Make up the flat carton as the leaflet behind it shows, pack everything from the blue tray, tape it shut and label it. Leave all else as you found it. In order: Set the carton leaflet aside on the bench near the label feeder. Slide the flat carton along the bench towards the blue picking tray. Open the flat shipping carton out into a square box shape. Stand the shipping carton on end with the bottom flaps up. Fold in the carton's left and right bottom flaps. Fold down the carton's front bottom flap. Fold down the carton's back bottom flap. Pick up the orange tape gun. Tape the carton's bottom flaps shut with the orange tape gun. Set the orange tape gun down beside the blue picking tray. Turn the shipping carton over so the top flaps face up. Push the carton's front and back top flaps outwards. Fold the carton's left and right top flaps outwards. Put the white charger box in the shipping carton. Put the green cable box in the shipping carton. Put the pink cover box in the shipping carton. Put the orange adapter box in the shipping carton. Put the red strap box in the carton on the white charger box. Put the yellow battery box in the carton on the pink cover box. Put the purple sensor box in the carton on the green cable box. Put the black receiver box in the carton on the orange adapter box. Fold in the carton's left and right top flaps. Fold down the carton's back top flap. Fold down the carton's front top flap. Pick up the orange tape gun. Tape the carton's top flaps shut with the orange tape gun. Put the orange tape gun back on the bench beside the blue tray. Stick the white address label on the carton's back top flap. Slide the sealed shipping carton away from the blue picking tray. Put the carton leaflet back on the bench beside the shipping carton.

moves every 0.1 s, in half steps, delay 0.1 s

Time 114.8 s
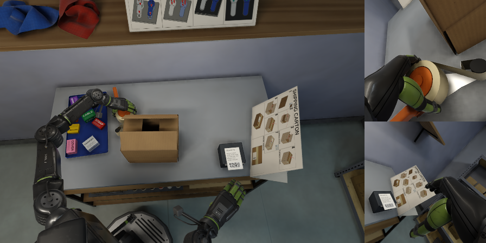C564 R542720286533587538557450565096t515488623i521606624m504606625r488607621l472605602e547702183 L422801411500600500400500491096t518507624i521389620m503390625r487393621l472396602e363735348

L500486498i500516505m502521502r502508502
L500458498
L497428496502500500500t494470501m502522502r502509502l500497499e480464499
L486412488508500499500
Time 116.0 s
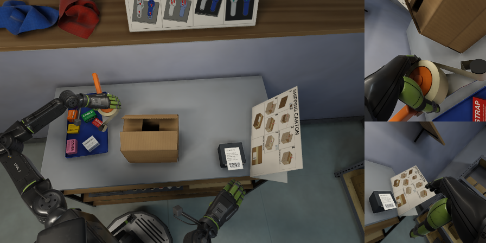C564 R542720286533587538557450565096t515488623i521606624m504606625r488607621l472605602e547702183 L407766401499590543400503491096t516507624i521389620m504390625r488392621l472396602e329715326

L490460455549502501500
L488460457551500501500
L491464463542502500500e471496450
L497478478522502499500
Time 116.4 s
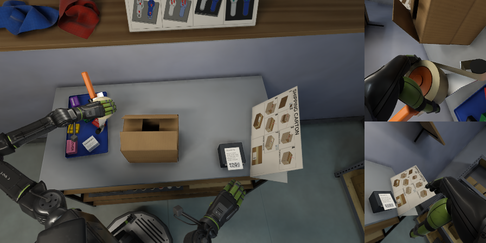C564 R542720286533587538557450565096t515488623i521606624m504606625r488607621l472605602e548702183 L404756392499567574400505494096t516507624i521389620m504390625r488392621l472396602e320711313

L501490494
L500498498500500502500t494473501m502523502r501510503l500499500
hold
L502496498
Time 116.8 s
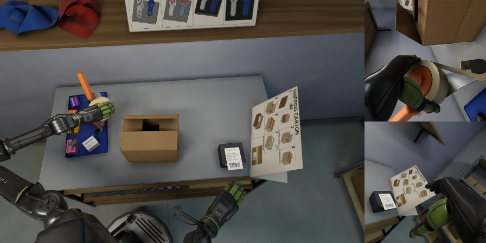C564 R542721286533587537557450565096t515488623i521606624m504606625r488607621l472605602e548701183 L404756392500565576400506495096t516507624i522389620m504390625r488392621l472395602e320712312

Lt493474501r501512503l500502501
L504494497l500502501 B500500502
L508494497502502500500 B499500503
L512494498i498517505r501513503l499498499 B499501505
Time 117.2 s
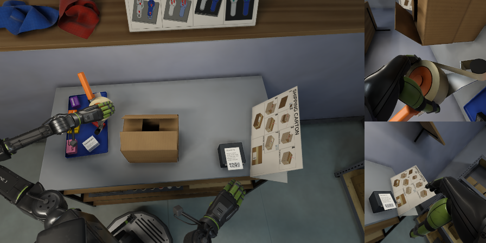C564 R541720286533587538557450565096t515488623i521606624m504606625r488607621l472605602e548701184 L404756392499565576400506494096t516507624i522389620m504390625r488392621l473398604e320712313

L516496498500502500500 B499501506
L518496499500504500500 B499501507
L522496501 B498501508
L524494501502504500500t494474501l500501501 B498501509
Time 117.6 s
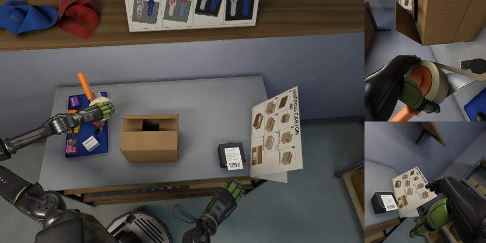C564 R540720289532587538556450567096t515488623i521606624m504606625r488607621l472605602e548701186 L404756392500565576400506495096t516507624i521389620m504390625r488392621l472396603e319713314

L528494498502504500500 B498501510
L530494500502504500500 B498501511
L535494501500506500500 B497502513
L536494501500506500500i499517505m501523502l500499499 B497502514
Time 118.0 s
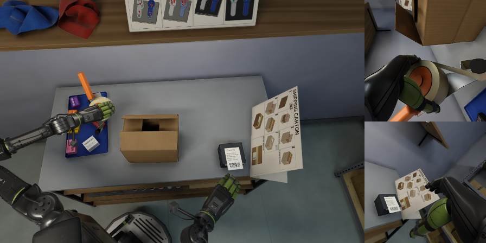C564 R537720292531587539553450568096t515488623i521606624m504606625r488607621l472605602e548701190 L405756392500565576400506495096t516507624i521389620m504390625r488392621l472398603e318714315

L538496501500506500500 B497502515
L541496502502506500500 B497502516
L545496502502506500500t495474501r502513503l500497498 B496502517
L547494503500508500500 B496502518
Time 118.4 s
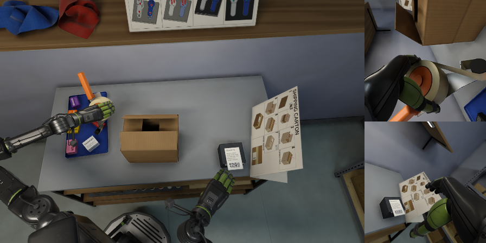C564 R532720297529587541550450571096t515488623i521606624m504606625r488607621l472605602e549701196 L404756392500565576400506494096t516507624i521389620m504390625r488392621l472396602e317716316

L549494503500508500500 B496503518
L551494503502508500500 B496503519
L553494505502508500500 B496502520
L555494504502508500500 B496502521
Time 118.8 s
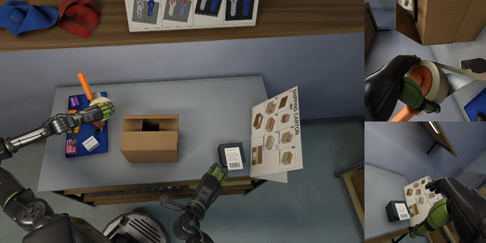C564 R526720302527587542546450573096t515488623i521606624m504606625r488607621l472605602e549701202 L404756392500565576400506495096t517507624i521389620m504390625r488392621l472394601e316719317

L559494502502508500500 B496503522
L559494502500510500500 B495503523
L559494504500510500500 B495503523
L559494506502510500500 B495503523
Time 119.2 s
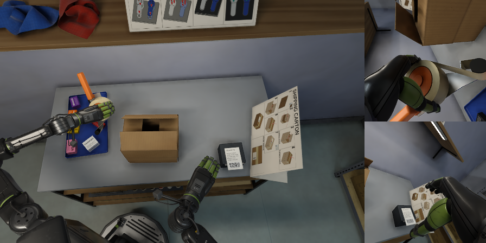C564 R519721308524587544541450576096t515488623i521606624m504606625r488607621l472605602e548701210 L404756392500565576400506495096t517507624i521389620m504390625r488392621l472394601e315722317

L561494505502510500500 B495503523
L563494505500510500500 B495503524
L565494505500510500500 B495503524
L565496505502510500500 B495503525
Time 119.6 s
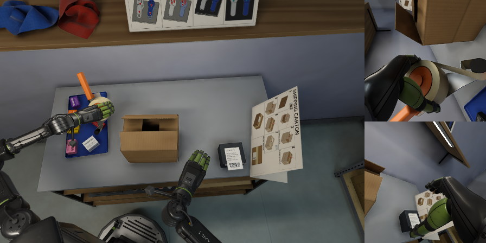C564 R511720314520587546535450579096t515488623i521606624m504606625r488607621l472605602e547701218 L404756392500565576400506495096t517507624i521389620m504390625r488392621l472394601e315724317

L565496503502510500500 B495503525
L563494503502508500500 B495503525
L565494505500510500500e543500534 B495503524
L565494505500510500500e545498534 B495503524
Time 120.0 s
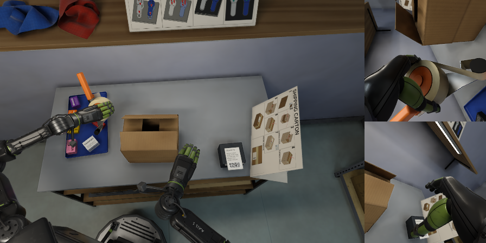C564 R502720319517587547529450582096t515488623i521606624m504606625r488607621l472605602e545702227 L404756392499565576400506494096t517507624i521389620m504390625r488392621l472394601e316726316

L563494505502510500500t494473501e545500532 B495503525
L563494505502510500500 B495503525
L563496505500510500500 B495504524
L563494505500510500500 B495504523
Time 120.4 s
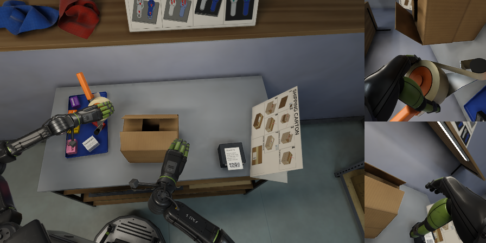C564 R492720325513587548522450584096t515488623i521606624m504606625r488607621l472605602e543702235 L404756392499565576400506494096t517507624i521389620m504390625r488392621l472394601e317726314

L559496506502508500500 B495503523
L557496504502508500500 B495502523
L559494504500510500500 B495503523
L559494504500510500500 B495503522
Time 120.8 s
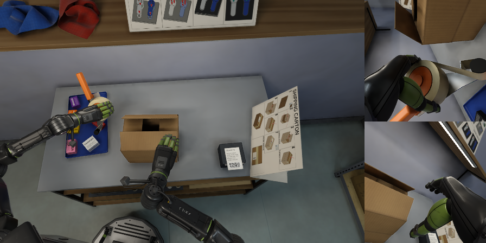C564 R483720328509587549516450585096t515488623i521606624m504606625r488607621l472605602e540702242 L403756392499565576400505494096t517507624i521389620m504390625r488392621l472394601e318726311

L555494504502508500500 B496503521
L551496503502508500500 B496502521
L551494505502508500500 B496502520
L549496503500508500500 B496502519
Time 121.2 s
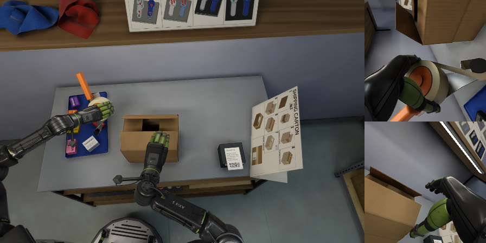C564 R476720331507587549511450586096t515488623i521606624m504606625r488607621l472605602e537702249 L403756392499565576400505494096t517507624i521389620m504390625r488392621l472394601e320727309

L547494501500508500500 B496503518
L543494502502506500500 B496503517
L539494503502506500500e534492515 B497502516
L537496503500506500500 B497502516
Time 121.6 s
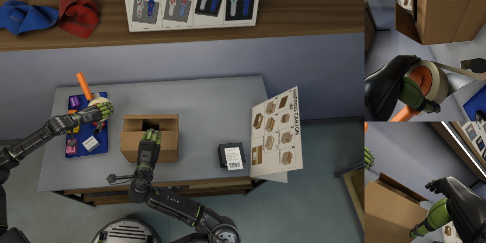C564 R468721333504587550507450586096t515488623i521606624m504606625r488607621l472605602e534702254 L403756391499565576400505494096t517507624i521389620m504390625r488392621l472394601e322726306

L537496503500506500500 B497502515
L535496501502506500500 B497502513
L530494500502504500500 B498501512
L526496500500504500500 B498501511
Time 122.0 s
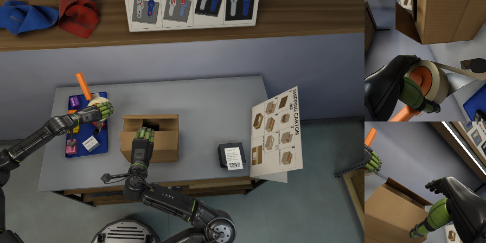C564 R463721334502587550503450587096t515488623i521606624m504606625r488607621l472605602e531702258 L403756392499564576400505494096t517507624i521389620m504390625r488392621l472394601e324726304

L522496501500504500500 B498501510
L520494499 B498501508
L518494497502502500500 B498501507
L514494498502504500500 B499501506
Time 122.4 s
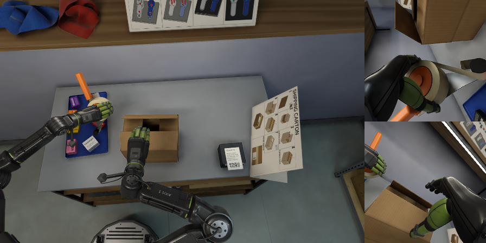C564 R459721335500587550501450587096t515488623i521606624m504606625r488607621l472605602e530702261 L403756392498565576400505493096t517507624i521389620m504390625r488392621l472394601e325726302

L510496499 B499501505
L508496499 B499500504
hold
L501494496
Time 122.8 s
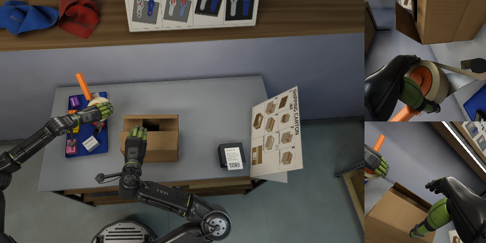C564 R457721335500587550499450587096t515488623i521606624m504606625r488607621l472605602e529702262 L402756392499565576400505494096t517507624i521389620m504390625r488392621l472394601e326726302

hold
hold
hold
hold
hold
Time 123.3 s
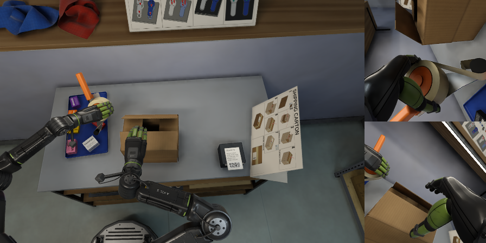C564 R457721335499587550499450587096t515488623i521606624m504606625r488607621l472605602e529702262 L403756392499564576400505494096t517507624i521389620m504390625r488392621l472394601e326726302

R473460512501496518500 L496482474520500501500
R448422530501494536500 L493470450540500500500
R432408536502492542500 L494464440548502499500
R430414536502492544500 L492462443548502499500
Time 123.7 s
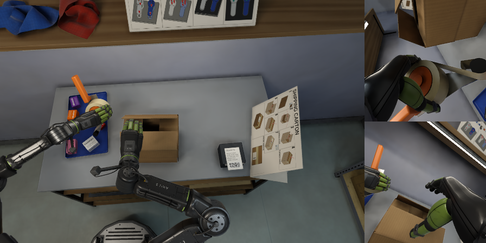C564 R447708341479584550506451587096t515488623i521606624m504606625r488607621l472605602e525698267 L402750384499545589400507495096t517507624i521389620m504390625r488392621l472394601e317732297

R433426538503492548500e473488536 L492462447549502501500
R431438542503492550500e473492536 L495462448551500501500
R429452542503490552500 L495462448551500501500
R425466543503490552500 L493464452547500501500
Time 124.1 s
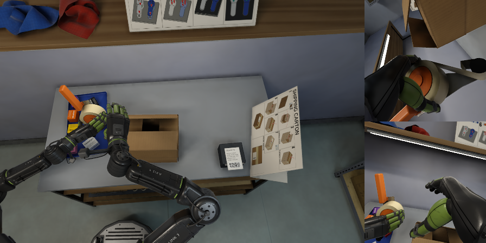C564 R431694350447570548518455587096t515488623i521606624m504606625r488607621l472605602e519697275 L401742373500511599400508499096t517507624i521389620m504390625r488392621l472394601e312749289

R423482543503492552500 L494476471529500502500
R421498544503492552500 L497490490510500501500
R421516544504490554500
R421530544502490554500
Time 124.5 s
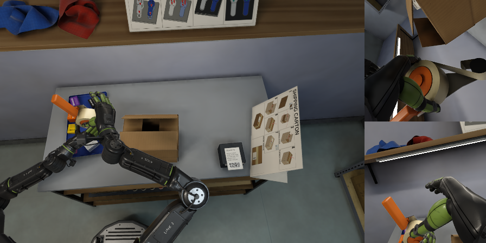C564 R411693361418538543529464589096t515488623i521606624m504606625r488607621l472605602e510706287 L401738370500498600400508500096t517507624i521389620m504390625r488392621l472394601e312754286

R421544544501490552500e441598555
R427550539503492550500e435608544
R454534521503496532500e455576525 L499496494
R484510504e479532509
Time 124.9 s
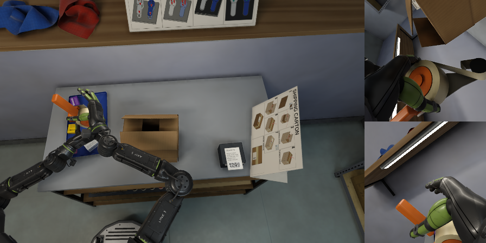C564 R398700369409514538534473590096t515488623i521606624m504606625r488607621l472605602e499725296 L400738370500498600400508500096t517507624i521389620m504390625r488392621l472394601e312754286

hold
hold
R501498496
hold
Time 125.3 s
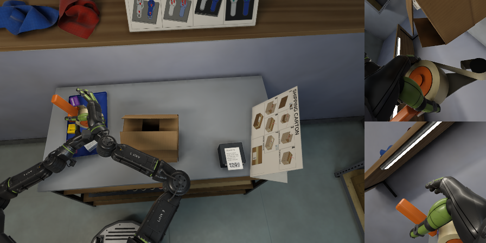C564 R398700368409513539534473590096t515488623i521606624m504606625r488607621l472605602e498726296 L401738369500498600400508500096t517507624i521389620m504390625r488392621l472394601e312754286

hold
L498496498
hold
hold
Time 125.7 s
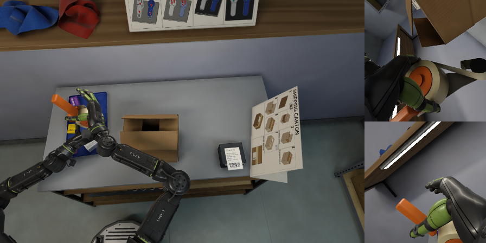C564 R398700368409513539534473590096t515488623i521606624m504606625r488607621l472605602e498726296 L400738370500498600400508500096t517507624i521389620m504390625r488392621l472394601e312754286

hold
R465500507498496502500t500506501i500496501m500496500r500496500l500497501
R430504518496494503500t500511502i500486501m500488500r500488500l500491505
R414508522496494503500m500488500r500488500l500490505e426498533
R420508519496494501500t500507501i500495500m500489500r500490500l500495502e431498526
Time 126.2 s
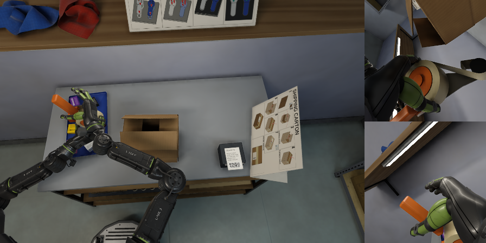C564 R386701372407512535531475592084t515496624i521593626m504597625r488597621l472596606e488727301 L400739370500498600400508500096t517507624i521389620m504390625r488392621l472394601e312754286

R435504513t500505500i500498500l500497501e440504519
R451504509e449506513
R458504506500500502500t500499500i500499500e457502510
R464502505t500506500i500496500m500498500
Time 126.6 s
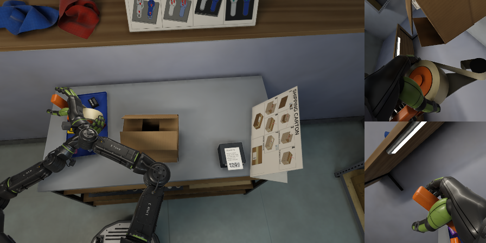C564 R375703375407513533530476593076t515501625i521592626m504591625r488592622l472594607e476727304 L400739370500498600400508500096t517507624i521389620m504390625r488392621l472394601e312754286

R478500503t500501500i499500500m499500500
Rt500507500i500497500m500499500
Rt500499500i500501500m500501500
hold
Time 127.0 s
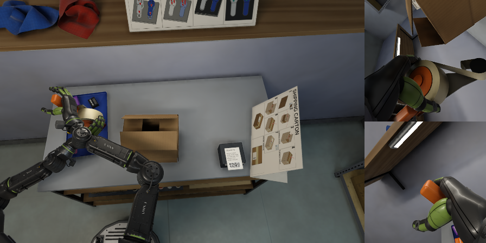C564 R370703376406512533530477593071t515505625i521590626m504590625r488592622l472594607e473727305 L400739370500498600400508500096t517507624i521389620m504390625r488392621l472394601e312754286

Rt500497500
hold
hold
R501496496
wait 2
Lt494472501i500518505r501512503
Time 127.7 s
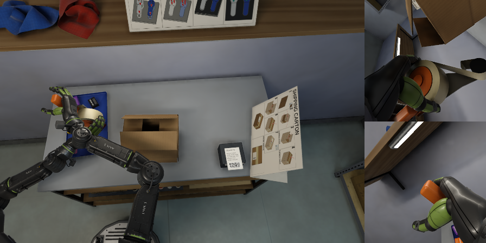C564 R371703376406512533530477593074t515502625i521591626m504591625r488592622l472593607e473727305 L400739370500498600400508500096t517507624i522389620m504390625r488392621l472394601e312754286

hold
Ri500486500m500488500r500486500l498493502
Ri501488501m499491502r498488501l497486504
Ri502485500m499485498r497485499l498486503
Ri502485498m500485497r498485498l499486502
Ri501485498m501485497r500486497l500486501
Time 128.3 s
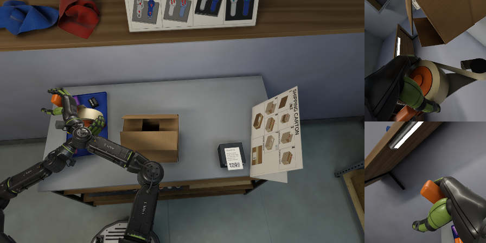C564 R371703376406512533530477593054t515502625i523571625m504572623r485572621l469576611e474727305 L400739370500498600400508500096t517507624i522389620m504390625r488392621l472394601e312754286

Ri500485497m501486495r502486496l501486500
Ri499486496m501487495r502487495l503487499
Ri498486495m501487494r502487495l504488498
Ri498487494m500488493r502488494l505488497
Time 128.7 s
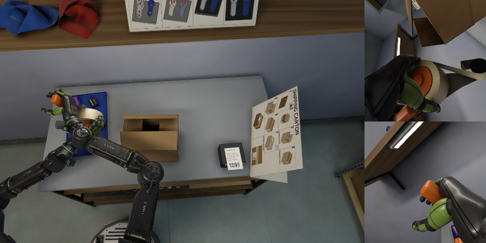C564 R371703376406512533530477593039t515502625i522555621m505558618r487558616l472561610e474727305 L400739370500498600400508500096t517507624i522389620m504390625r488392621l472394601e312754286

Ri498487493m500488492r502488493l505488496
Ri499488493m500489492r501489492l505489496
Ri498488492m500490491r501489492l504489495
Ri499489491m500490491r501490491l504489494
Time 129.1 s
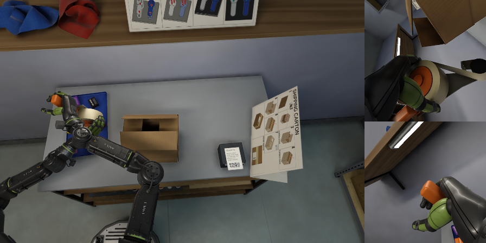C564 R371703376406512533530477593023t515502625i520538611m505542607r489542605l478545605e474727305 L400739370500498600400508500096t517507624i522389620m504390625r488392621l472394601e312754286

Ri500492492m500491490r501491491l502496497
Ri499495494m500492490r501491490l505491493
Ri499496494m501493490r501492490l505491492
Ri498497494m501493489r501493490
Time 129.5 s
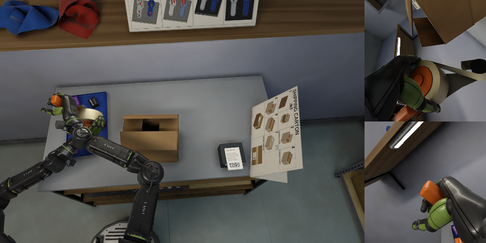C564 R371703376406512533530477593015t515502625i519531604m505533596r490532595l480536598e474727305 L400739370500498600400508500096t517507624i522389620m504390625r488392621l472394601e312754286

Ri498498495m500494489r501494489l504494493
Ri499499496m500496491r501495489l503496494
Rm500499493r501496490l503497495
Rm500501495r500498492l503499496
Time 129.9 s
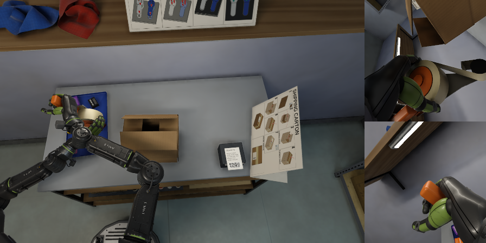C564 R371703376406512533529477593012t515502625i517529598m506528583r492525581l482528590e474727305 L400739370500498600400508500096t517507624i522389620m504390625r488392621l472394601e312754286

Rm500501496r500500494l503499496
Rm500501496r500501495l503500496 Li498518505r501512503
Rm500502496r500501495l502500496
Rm500502496r500501495l502500496
Rm500502496r499501495l502500496
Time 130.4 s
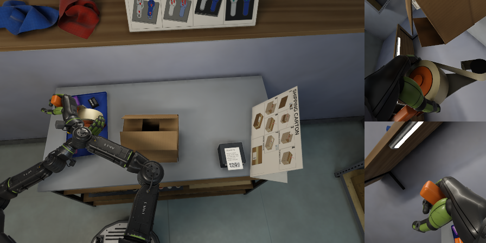C564 R371703376406512533529477593013t515502625i517529597m505531575r492527571l483527582e474727305 L400739370500498600400508500096t517507624i522389620m504390625r488392621l472394601e312754286

Ri501501497m500502496r499502496l502501498
Rm500502496r499502496l502500496
Rm500502497r500502496l502500496
Rm500503496r500502496l502500496
Ri500500499r500502496l502500496
Rm500503497r499502496l502500495
Rm500503497r499502496l503500495
Rm500503497r499502496l503501495
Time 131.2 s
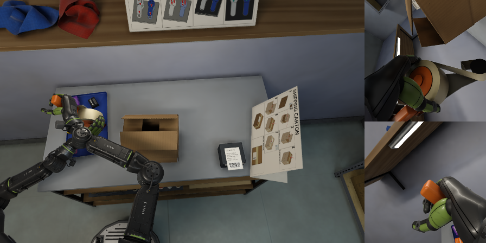C564 R370703376406512533530477593016t515502625i518530594m505536569r491531566l483527574e473727305 L400738370500498600400507500096t516507624i522389620m504390625r488392621l472394601e312754286

Rm500502496r499502496l503501496
Rm500502496r499502496l502501496
Rm500502496r499502496l501501497
Rm500502496l500501497
Rr499502496l500501497
Rt502511500l500501497
Rt503525500m500503496l500502497
Rt503530500r500503496
